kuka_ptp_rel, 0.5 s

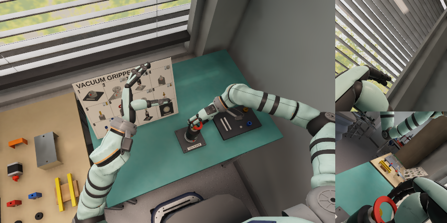R joints 50 58 -58 96 134 -59 -48, 435 -131 173, 0 27 -96, 1 96 27, 48, tips 13 10 105, 18 69 106, 3 70 105. L joints 38 25 -10 129 49 -49 107, 447 44 539, 15 -98 12, -93 -18 -31, 81, tips 13 10 103, 18 -89 104, 3 -89 105. Torso joints 376. Base. Camera 182 134 953, 40 -19 -90, -35 -93 4

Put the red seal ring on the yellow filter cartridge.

R: PTP_REL {A1 0.44, A2 -1.06, A3 -0.27, A4 -0.44, A5 -0.23, A6 -0.18, A7 0.20}
R: GRIP(32.1)
R: SET_thumb({thumb_x 0.9, thumb_y 1.6, thumb_z 0.2})
R: SET_middle({middle_x 0.0, middle_y -1.3, middle_z 0.2})
L: PTP_REL {A1 -0.04, A2 0.07, A3 0.04, A4 -0.01, A5 0.07, A6 0.08, A7 -0.04}
